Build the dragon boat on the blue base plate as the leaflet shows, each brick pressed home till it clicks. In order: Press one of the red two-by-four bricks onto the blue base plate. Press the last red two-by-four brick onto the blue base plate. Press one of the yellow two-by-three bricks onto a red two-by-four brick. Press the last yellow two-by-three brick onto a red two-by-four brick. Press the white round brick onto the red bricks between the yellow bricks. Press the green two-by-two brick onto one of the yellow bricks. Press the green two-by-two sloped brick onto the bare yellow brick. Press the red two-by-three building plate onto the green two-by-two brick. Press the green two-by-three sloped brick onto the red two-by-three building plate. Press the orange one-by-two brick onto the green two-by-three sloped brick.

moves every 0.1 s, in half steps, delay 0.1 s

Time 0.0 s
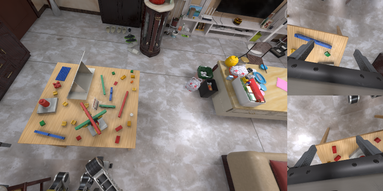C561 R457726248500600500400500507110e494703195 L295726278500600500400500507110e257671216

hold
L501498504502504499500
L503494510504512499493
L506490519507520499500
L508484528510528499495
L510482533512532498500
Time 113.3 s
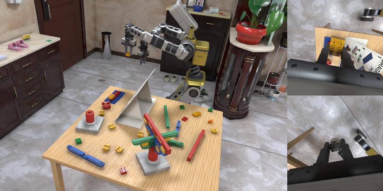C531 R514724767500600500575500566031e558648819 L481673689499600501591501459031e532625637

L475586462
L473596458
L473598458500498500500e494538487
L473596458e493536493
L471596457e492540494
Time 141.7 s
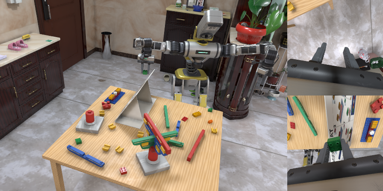C531 R512675615501600499401502515031e501645681 L709672590500600500579500562048e737628656

R411570515501512503500
R415574520501512503500
R417576524501510503500
R420578526499508502500
R423578528500508500500
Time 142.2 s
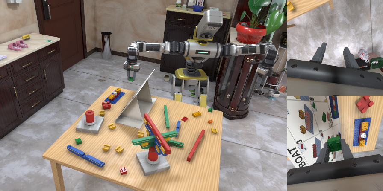C531 R489694620500600500403500525031e499654689 L709672590500600500579500562048e737628656

R424576531500508500500
R424576531501508503500
R426576532501508503500
R425576534500508500500
R425576534500508500500
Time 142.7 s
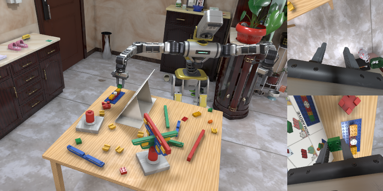C531 R469715628500600500405500532031e499658694 L709672590500600500579500562048e737628656

R428574532500506500500
R442564526500506500500
R456554519499504502500
R473548511
R487542506
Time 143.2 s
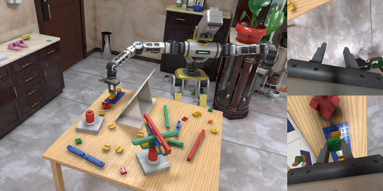C531 R453734636501600500407500537031e500656686 L709672590500600500579500562048e737628656

R496524499
hold
hold
R502500501
hold
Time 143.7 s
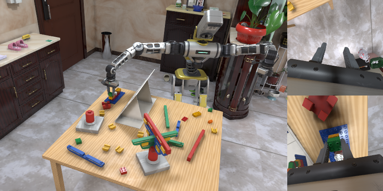C531 R453737636500600500407500537031e500656684 L709672590500600500579500562048e737628656

R500500500
hold
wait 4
R502500501
hold
hold
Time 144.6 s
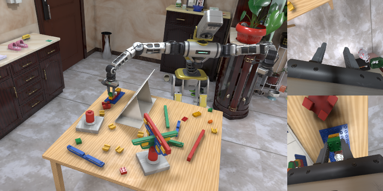C531 R453737636500600500407500537031e500656684 L709672590500600500579500562048e737628656

hold
R501504498
R501508498500502500500
R498508499
R498504499
hold
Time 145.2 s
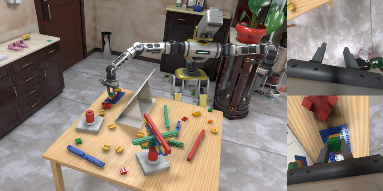C531 R453738636500600500407500538031e500656683 L709672590500600500579500562048e737628656

R503502502
R501502503
hold
R497504501
R499504497
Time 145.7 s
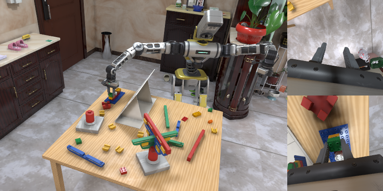C531 R453738636500600500407500538031e500656684 L709672590500600500579500562048e737628656

R501508498e501508498
R500514500502500501500e501510498 Le499504497
R502518501
R501520503
R502516501501500498500
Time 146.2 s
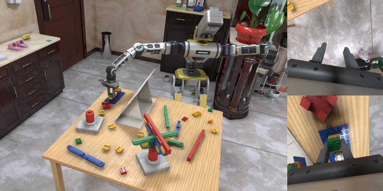C531 R453739636500600501407500538031e500657683 L709672590500600500579500562048e737629656

hold
R500510500
R500502500500500500500
hold
hold
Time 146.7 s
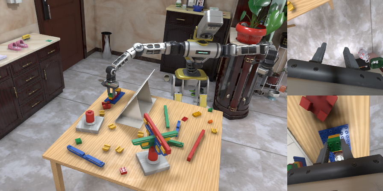C531 R453739636500600501407500538031e500658683 L709672590500600500579500562048e737629656

hold
hold
R500502500500500500517
hold
hold
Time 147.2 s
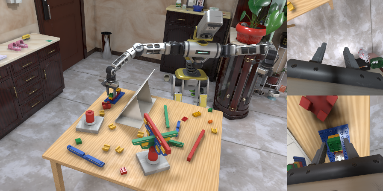C531 R453739636500600501407500538048e500657683 L709672590500600500579500562048e737629656

hold
R500486500
R500464500
R514442493498488499500
R539426481498468499500
R558416471499452502500
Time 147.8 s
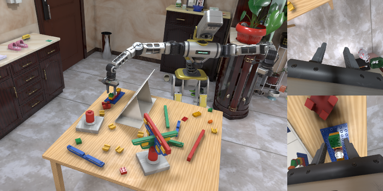C531 R454732635500600500406500535048e499657687 L709672590500600500579500562048e737629656

R565412467499446502500
R569414469499444502500
R570416467500444500500
R572416468500442500500
R574418465500438500500
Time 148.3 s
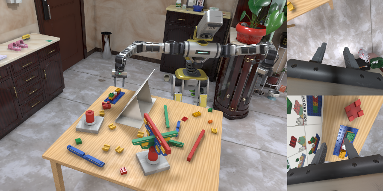C531 R471710627499600499401499488048e499657695 L709672590500600500579500562048e737629656

R575422466500434500500
R578424466500432500500
R578428466500430500500
R577434467500430500500
R578442470500430500500
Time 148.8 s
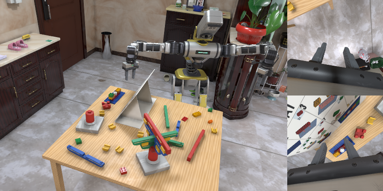C531 R491689618499600497425497434048e499654689 L709672590500600500579500562048e737629656

R577450474501430503500
R576458476501430503500
R578464477500430500500e511474466
R579474478500430500500
R580480481502432501500
